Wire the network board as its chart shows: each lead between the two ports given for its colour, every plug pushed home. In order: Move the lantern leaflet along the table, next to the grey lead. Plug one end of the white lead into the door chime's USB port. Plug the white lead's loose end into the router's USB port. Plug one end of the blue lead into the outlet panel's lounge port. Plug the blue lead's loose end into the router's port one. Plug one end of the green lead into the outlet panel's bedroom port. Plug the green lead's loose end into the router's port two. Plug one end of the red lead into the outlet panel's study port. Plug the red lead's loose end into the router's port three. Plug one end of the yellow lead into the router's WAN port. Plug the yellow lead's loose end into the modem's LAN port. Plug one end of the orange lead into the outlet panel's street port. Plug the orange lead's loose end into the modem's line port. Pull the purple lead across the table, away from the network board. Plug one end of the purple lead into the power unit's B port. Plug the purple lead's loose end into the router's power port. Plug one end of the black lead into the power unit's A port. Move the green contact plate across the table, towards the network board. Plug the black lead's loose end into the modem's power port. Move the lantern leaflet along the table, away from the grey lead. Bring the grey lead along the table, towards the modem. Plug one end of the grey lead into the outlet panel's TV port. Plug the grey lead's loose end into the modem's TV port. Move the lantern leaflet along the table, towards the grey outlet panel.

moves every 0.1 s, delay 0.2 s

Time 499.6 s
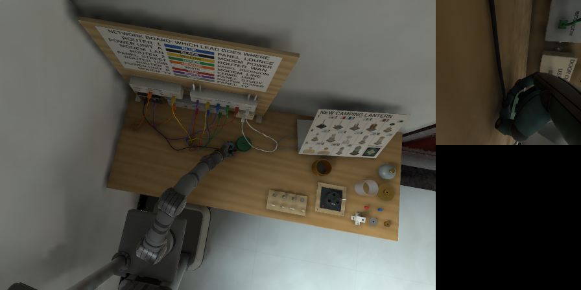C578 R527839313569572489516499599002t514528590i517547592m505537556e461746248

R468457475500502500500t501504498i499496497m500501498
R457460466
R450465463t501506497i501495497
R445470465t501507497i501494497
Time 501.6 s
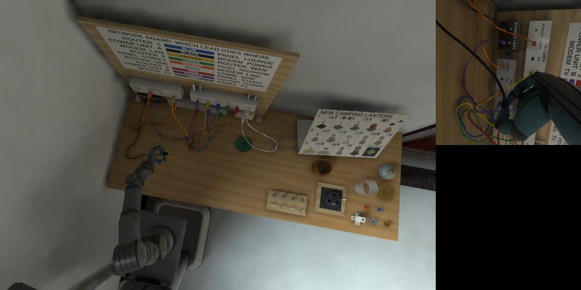C578 R441798303567571523478489597003t515527591i516547592m505538553e433718207

R448488512506475503500t501507497i501492496
R449487512506476504500t501508496
R450487513505475504500t501509496i500491495
R453487516505476505500t502510496i500490494
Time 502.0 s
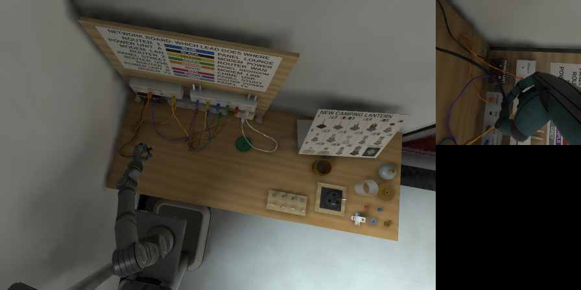C578 R423794308555570544453482587002t514527591i517547592m505538553e433718205

R459489520505476505500t502510495
R470491525504477505500
R481493530504478504500
R493496535503479504500
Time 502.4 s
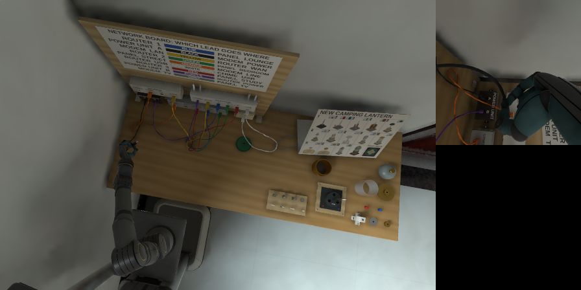C578 R406789314537569562433475569003t515527591i516547592m505538553e432718207

R501498539503480505500
R506500544502479505500
R510500549502478506500
R514502556502477506500
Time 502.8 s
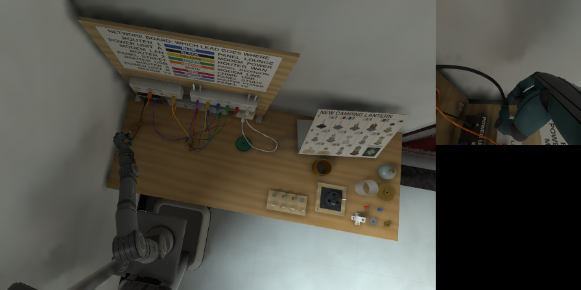C578 R401787325518568571419469550003t515527591i516547592m505538553e432719216

R516503562501477506500
R518506566501481505500
R517509569501487504500
R516510566501493502500
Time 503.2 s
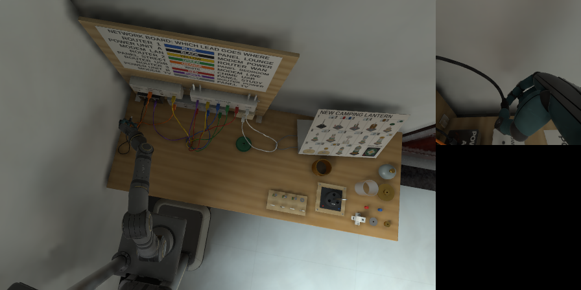C578 R403787343496566575412463528002t515527591i516547592m505538553e437727234

R513507558
R509503543
R505500525
hold
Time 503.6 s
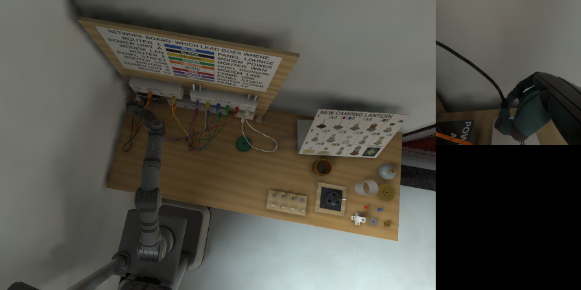C578 R408791364485566573410460517002t515527591i516547592m505538553e440744253

hold
Rt501507497i501493496
Rt501505498i501495497
hold
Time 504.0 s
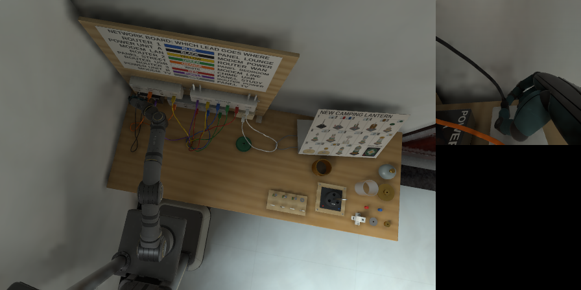C578 R409791371485566574410460517003t515527591i516547592m505538553e439751258

Ri500495497
hold
hold
hold
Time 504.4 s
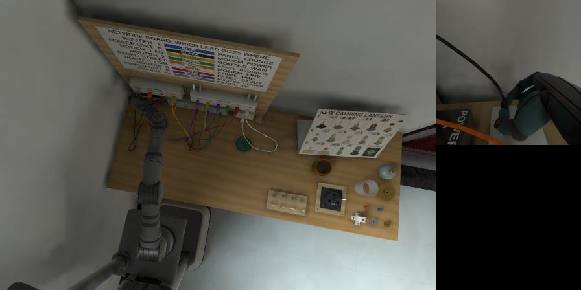C578 R409791371485566574410460517003t515527591i516547592m505538553e439750258

hold
hold
hold
R500499503
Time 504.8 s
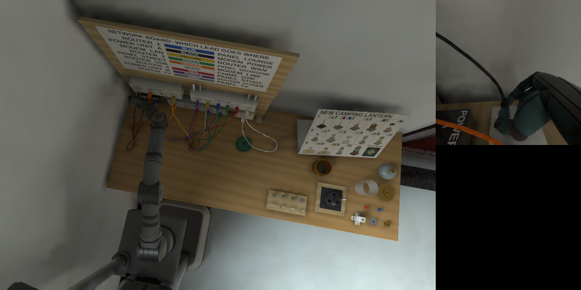C578 R409791371485566574410460517003t515527591i515547592m505538553e439750258

R499498506
hold
R499499503
hold
R500499500
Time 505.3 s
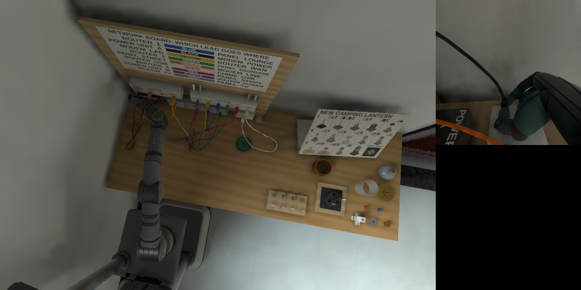C578 R409790372485566574410460517003t515527591i515547592m505538553e439752259

hold
hold
hold
hold
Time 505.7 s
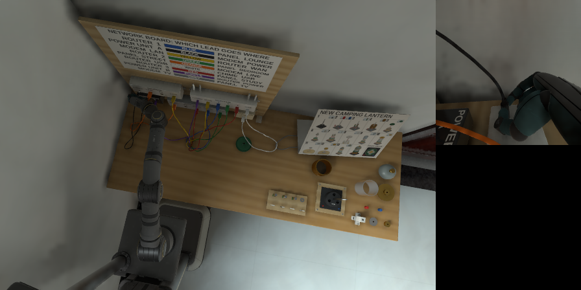C578 R409790372485566574410460517003t515527591i515547592m505538553e439752259

R501499502
R502499503
R502499504
R502499504
R502498504
R503499504
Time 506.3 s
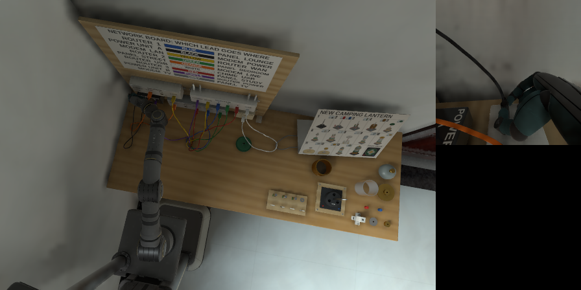C578 R409790373485566574410460517003t515527591i515547592m505538553e439754259

R503499504t499506497i501494496
R503499504t498507497i501493496
Rt499508496i502492496
Rt499509496i502492496
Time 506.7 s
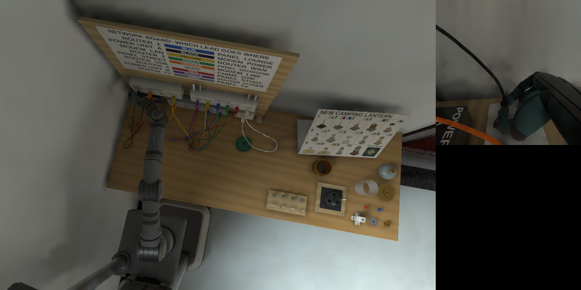C578 R409790374485566574410460517003t516527591i515547592m505538553e439755260

Rt499511495i502491495
hold
hold
hold
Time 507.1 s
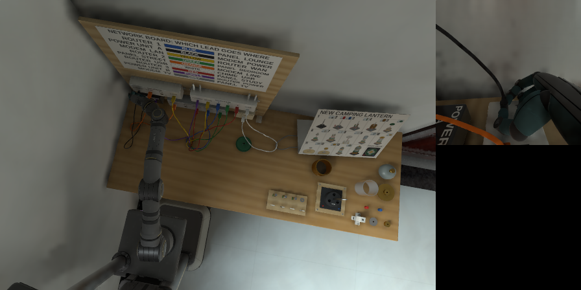C578 R410790375485566574410460517003t516527591i518546592m505538553e439756260

hold
hold
hold
hold
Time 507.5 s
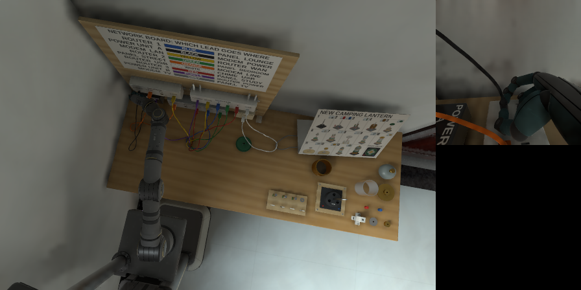C578 R410790375485566574410460517002t515527591i521545591m505538553e439756260

Rt501511495
hold
hold
hold
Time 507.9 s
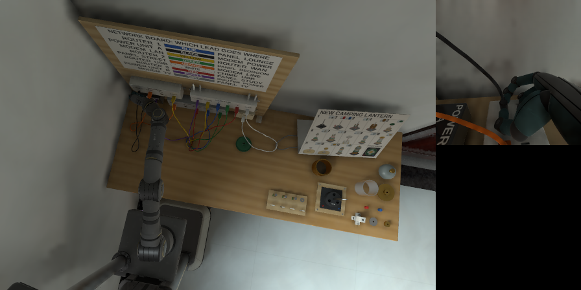C578 R410790375485566574410460517002t515527591i521545591m505538553e439756260

hold
hold
Rt502511495i497491495
hold
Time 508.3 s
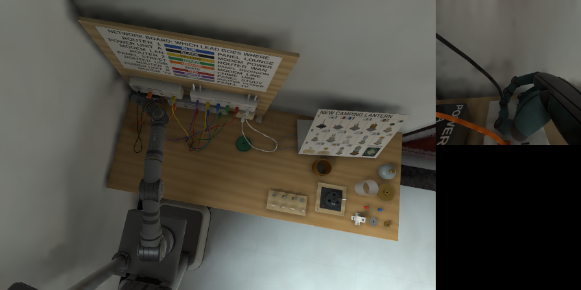C578 R410790375485566574410460517002t515527591i521545591m505538553e439756260

hold
Ri501491495
hold
hold
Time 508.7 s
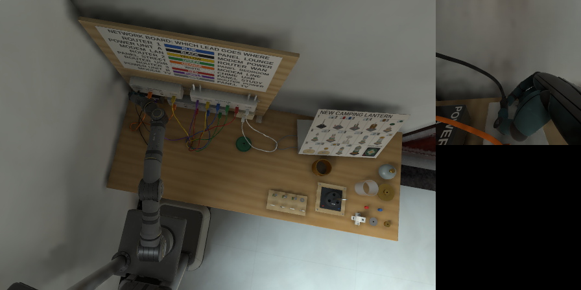C578 R409790375485566574410460517003t516526591i515546592m505538553e438756260

hold
Rt502518490i503486491
Rt503524484i505480485
R503501502t503525483i505480484
R503501504t503526482i505479483
R504501505
R504502507
R504502507
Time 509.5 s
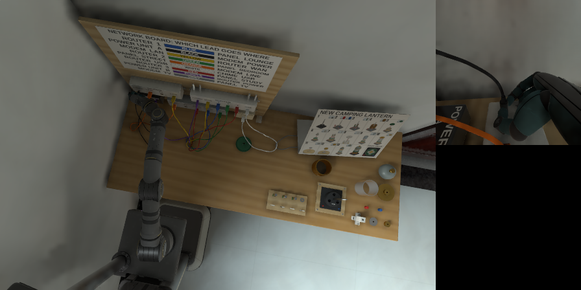C578 R410790375484566574410460517003t516527591i516546592m505538553e438757261

R504502508
R505502508
R505503509
Rt499525483i505478482
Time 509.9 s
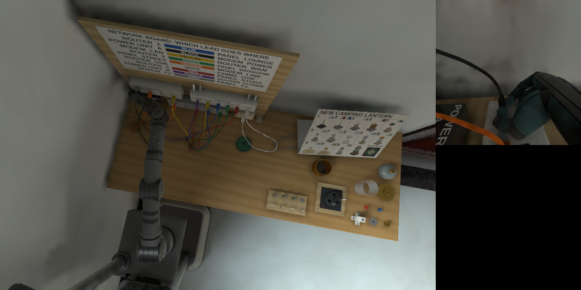C578 R410790376484566574410460517002t519527591i516546592m505538553e438759262

hold
hold
hold
R503502503
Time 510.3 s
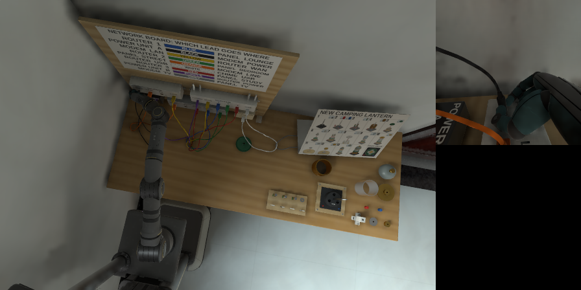C578 R410790377484566574410460517002t521527591i516546592m505538553e438761263

R503502501
R503503501
R503504502
R504505504
R504505505
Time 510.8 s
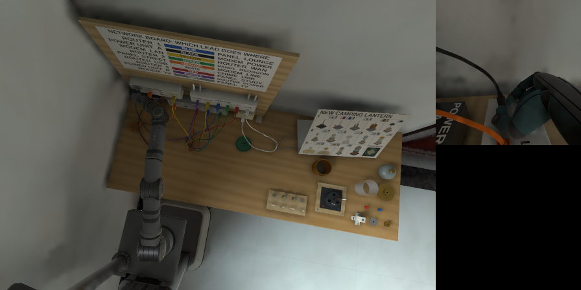C578 R410790377484565574410460517002t520528591i516547592m505538553e438760262

R505505507
R505506508
hold
hold
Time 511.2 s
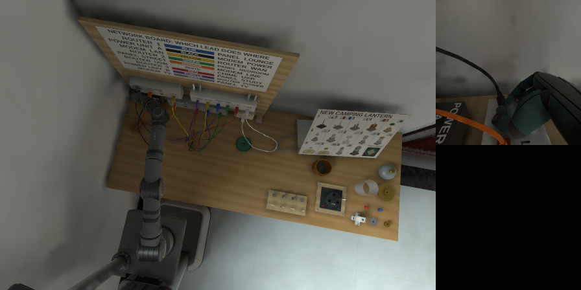C578 R410790377484565574410459516002t520528591i516547592m505538553e438761262

hold
hold
hold
R503503504t498514493i502487492
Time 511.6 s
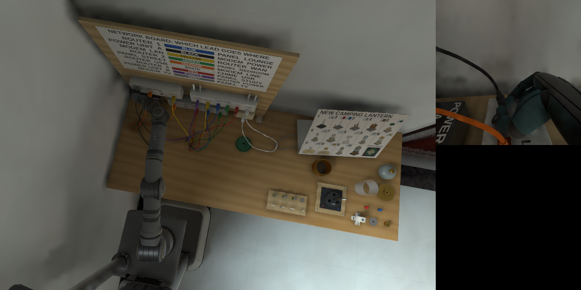C578 R410790377484565574410459516002t520528591i516547592m505538553e438763263

R501501501500500500500t500501500i500499500
Rt500499500i500501500
R501501500t500498500i499502500
R500502497t500497500i500502500
R499502492t500497500i500503500
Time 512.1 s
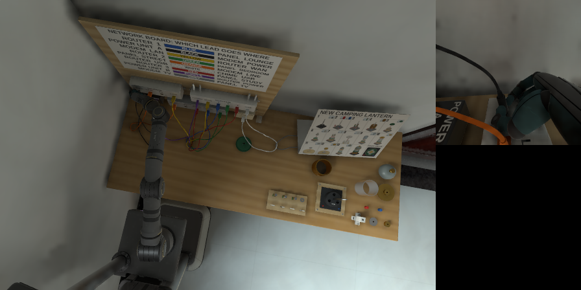C578 R410790377484565574410460516003t520527591i516547592m505538553e439761263

R497503486t497492499i499510499m500499503
R495503481t496495500m500499506
R496502484t496498500i499506500m500499506
Rt497501500m500500505
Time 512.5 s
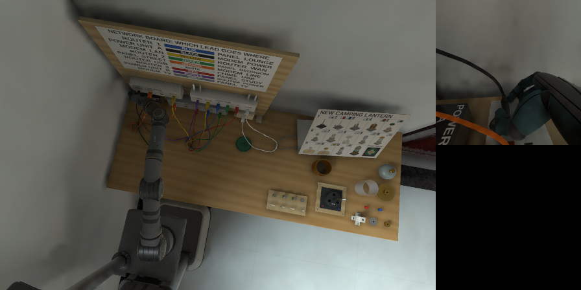C578 R410791375484565574410459516012t519521591i515554592m505537555e439757261

Rt498501500m500500504
Ri500499500
hold
hold
Rt499505500i500495500
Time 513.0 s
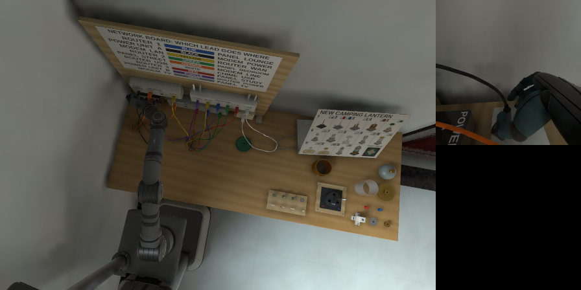C578 R409791371484565574410460516013t515521591i515557592m505536562e439752258

Ri500495500
Rt500504500i501495500
Ri501495500
Rt501502500i501495500
Rt500502500i500495500
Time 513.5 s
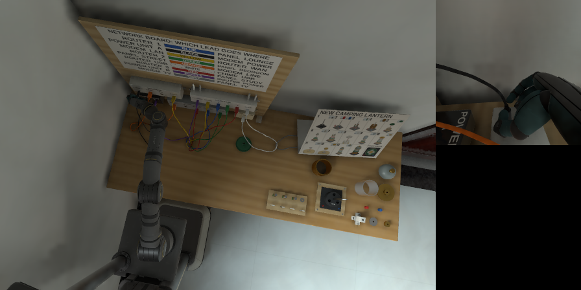C578 R409791371484565574410460516007t514525591i515553592m505536562e439752258

Rt500503500i500495500
Ri501495500
Rt500499499i500499499
Rt500503498i500497497
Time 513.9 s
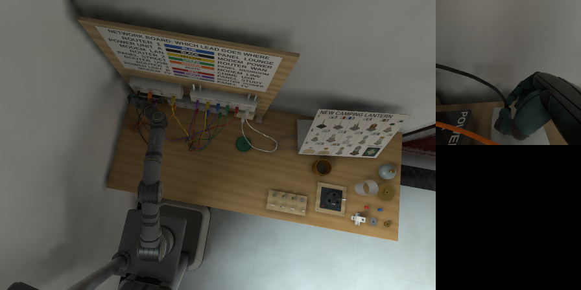C578 R409791371484565574410460516002t515528591i515547592m505536562e439752258

Rt501506496i501494495m500500497
Rt501509495i502492495
Rt501506497i501495497
Rt500502500i500498500m500500497
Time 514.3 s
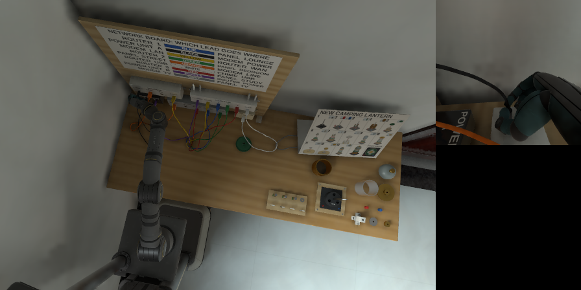C578 R409791371484565574410460516000t515529590i516544591m505536561e439752258

hold
Rm500500497
R501500501t500503500i500498500m500500497
R501500503
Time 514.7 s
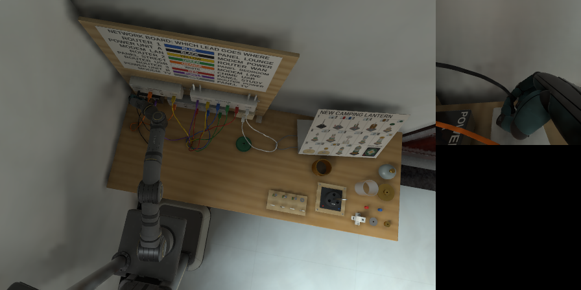C578 R409791371484565574410460516000t515532589i517541590m505536557e439752258

R502501504i500497499m500500498
R502501505t500504499m500501498
R503501506t500505498i501496498
R503501507t500506497i501495497
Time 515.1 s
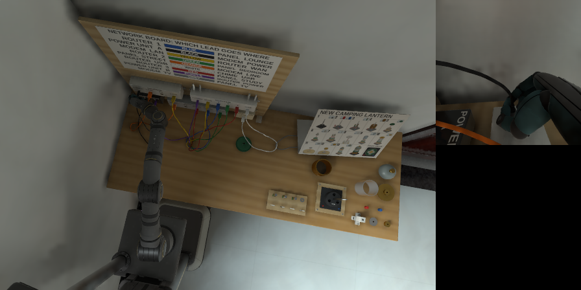C578 R409791372484565574410459516000t515532590i516541590m505537554e439753259

R502500506t500505498i501496498
R502500505t500504498
R502500504
hold
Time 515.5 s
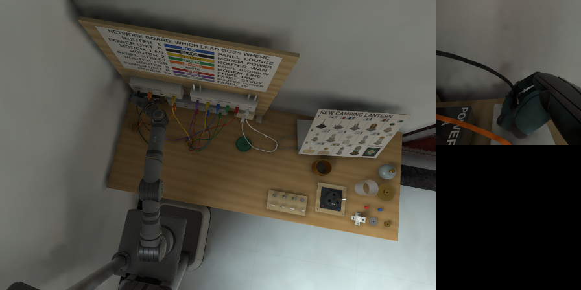C578 R409792374484565574410460516000t515533590i518541591m505538553e439755260

hold
Rt500505498i499496498
Ri499495497
Rt501506497
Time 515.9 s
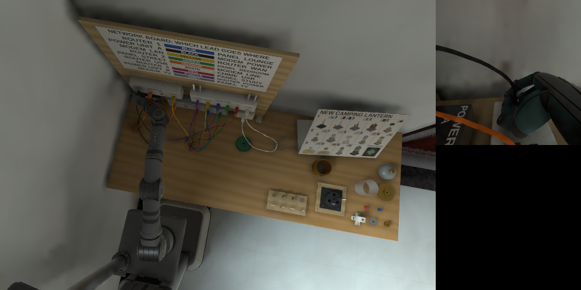C578 R410792375484565574410460516000t515533590i518540591m505538553e439757261

Rt501507497i500494496
hold
R501499500t501508497
R502499501t501508496
Ri501493495
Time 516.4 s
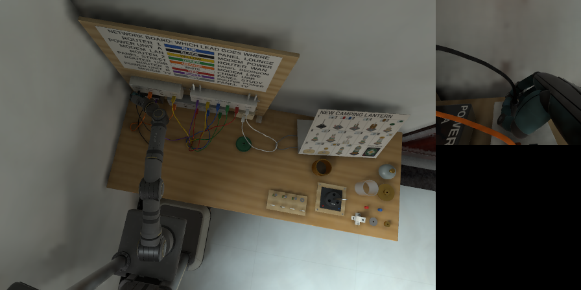C578 R410792375484565574410460516000t514533590i517540591m505538553e439757261

hold
R501499500
Rt502509495i502492494
Rt502510495i502491494
hold
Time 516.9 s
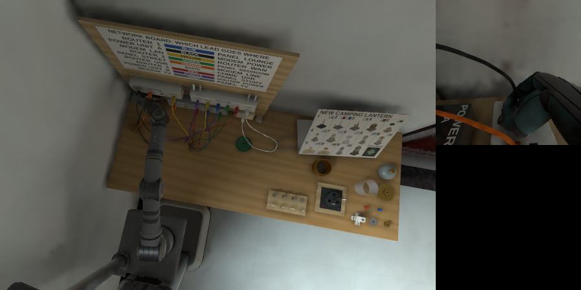C578 R410792375484565574410460516000t514533590i516541591m505538553e439758261

R500499500
R499499501i502491493
R498500501
R498500502
hold
R500500502
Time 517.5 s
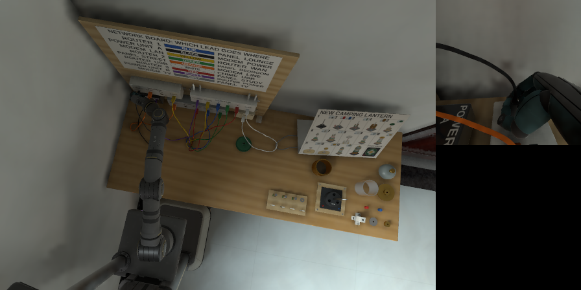C578 R409792375484565574410460516000t514533590i516541591m505538553e439758261

hold
hold
hold
R500500500
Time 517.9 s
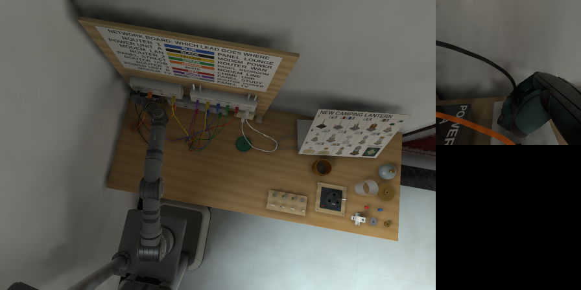C578 R409792376484565574410460516000t514533590i516541591m505538553e438759262

R499501501
hold
R498502501
R499501501
Rt502509495i502492494
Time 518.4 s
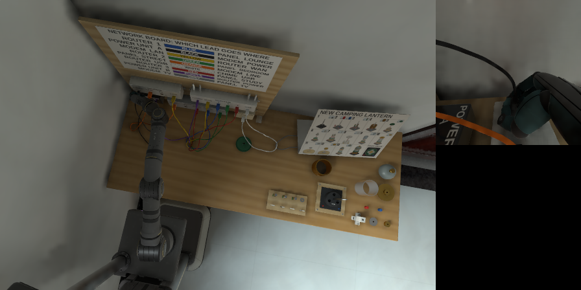C578 R409793376484565574410459516000t514533590i516541591m505538553e438759262

Rt501506497i501495496
Rt501505498i501495497
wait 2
R501500500
hold
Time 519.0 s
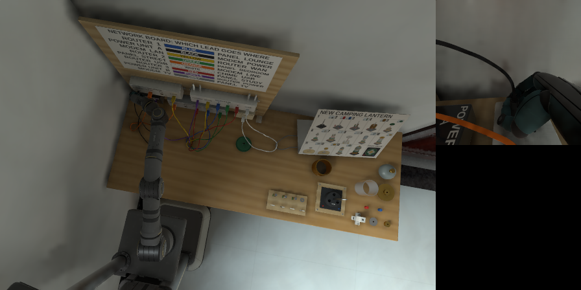C578 R409793376484565574410459516000t514533590i516541591m505538553e438760262

R502500501
R502500501
R502500501
R502500501
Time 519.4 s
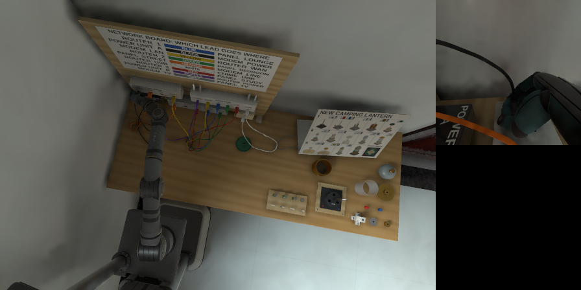C578 R409793377484565574410459516000t514533590i516541591m505538553e438760262

hold
Rt501506497
hold
Ri501494496
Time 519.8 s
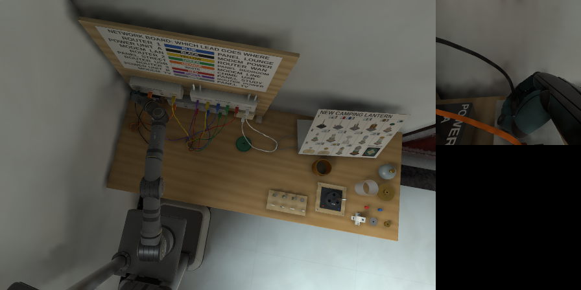C578 R409793377484566574410459516000t514533590i516541591m505538553e438761263

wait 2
Rm499498502
hold
Rm499498502
Rm500499503
Rm500499503
Rm500499503
Rm500499503
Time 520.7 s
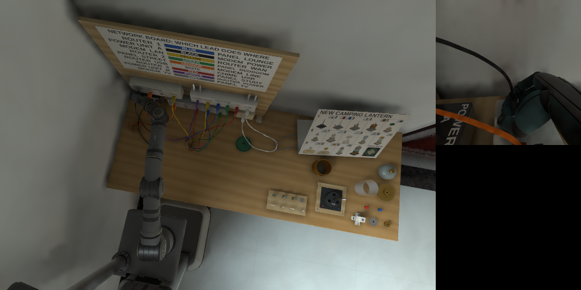C578 R409793377484565574410460516000t514533590i517541591m504535555e438761263

Rm500499503
Rm500499503
Rm501499502
Rm501498502
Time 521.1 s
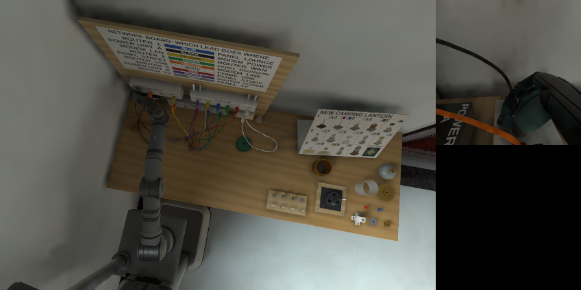C578 R409793377484565574410459516000t514533591i517541591m505534557e438761263

hold
Rm500498502
Rm499499503
hold
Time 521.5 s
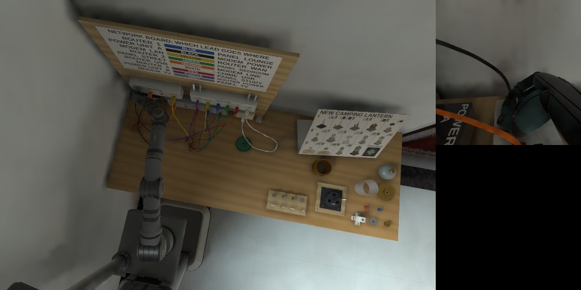C578 R409793377484565574410460516000t514533591i517540591m505532558e438761263

Rm498500504
R501499500499500500500m499500505
R501499500497499500500
R501499500495499501500m501501505
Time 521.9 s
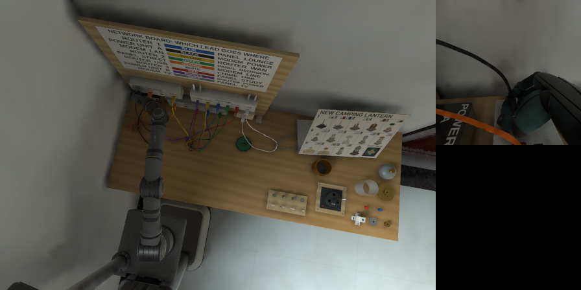C578 R409793377484565574410460516000t515533591i517540591m504531559e438761263

R501499500494498501500m502501505
R501499500494498501500
R501499500494498501500m502501505
R500499500495498501500m501500504
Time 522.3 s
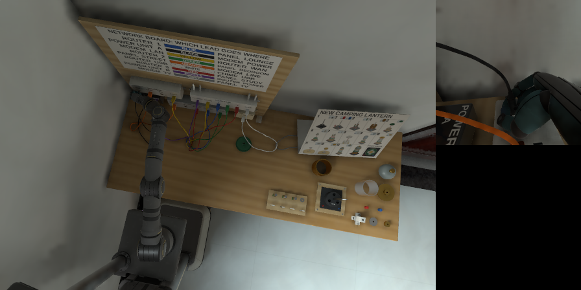C578 R409793377482569570410460517000t515533591i517541592m505530561e438764263

Rm500500504
Rm499500504
Rm498500504
Rm498499503
